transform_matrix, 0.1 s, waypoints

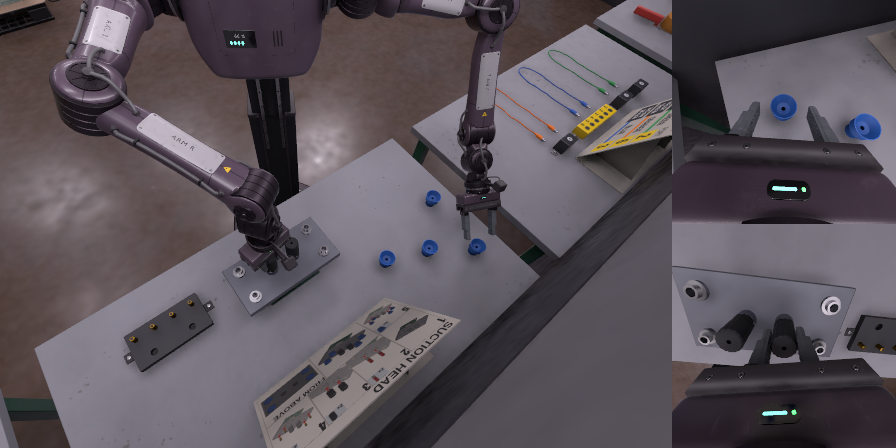R 512 -17 136, 0 0 -100, 67 -75 0, 33. L 459 577 73, 76 8 -65, 10 -99 0, 68. Base. Camera 843 54 923, -47 12 -88, 13 99 6
right matrix: 0.746 0.666 -0.001 0.512 0.666 -0.746 -0.001 -0.017 -0.001 0.000 -1.000 0.136; gripper: 0.033
left matrix: 0.644 0.105 0.758 0.459 0.066 -0.994 0.082 0.577 0.762 -0.003 -0.648 0.073; gripper: 0.068
base: 0.000 0.000 0.000

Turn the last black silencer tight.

right matrix: 0.998 0.063 -0.002 0.511 0.063 -0.998 0.000 -0.018 -0.002 0.000 -1.000 0.136; gripper: 0.028
left matrix: 0.647 0.100 0.756 0.458 0.063 -0.995 0.078 0.577 0.760 -0.003 -0.650 0.073
base: 0.000 0.000 -0.001
